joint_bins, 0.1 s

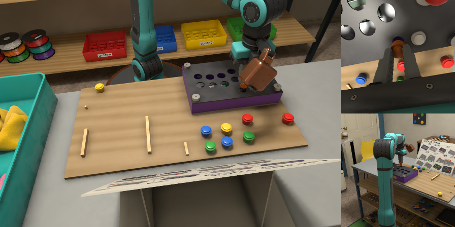R joints -12 3 99 0 78 31, 663 130 123, 0 0 -100, 33 94 0, 17. Camera 1074 -308 610, -61 25 -75, 45 89 -6

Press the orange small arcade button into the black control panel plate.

128 128 128 128 128 128 19
